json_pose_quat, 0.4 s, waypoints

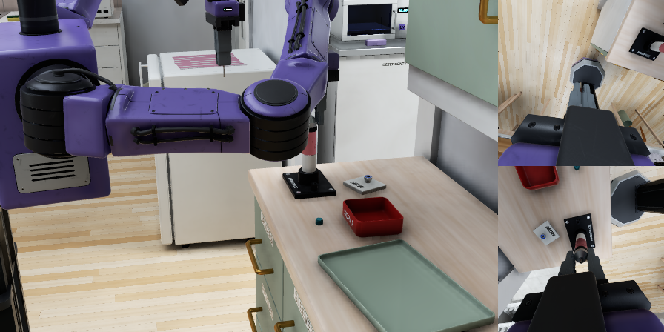R 508 -70 140, 0 0 -100, -99 14 0, 26. L 403 157 217, 0 0 -100, 0 -100 0, 5. Base. Camera 90 -1077 467, 26 89 -36, 96 -29 -2
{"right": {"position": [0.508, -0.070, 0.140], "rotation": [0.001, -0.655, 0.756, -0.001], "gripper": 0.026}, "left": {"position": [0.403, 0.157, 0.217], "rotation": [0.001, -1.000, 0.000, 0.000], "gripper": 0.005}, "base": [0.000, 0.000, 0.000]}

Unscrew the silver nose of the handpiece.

{"right": {"position": [0.509, -0.070, 0.141], "rotation": [0.000, -0.289, 0.957, -0.002], "gripper": 0.041}, "left": {"rotation": [0.000, -1.000, 0.000, -0.001], "gripper": 0.000}}
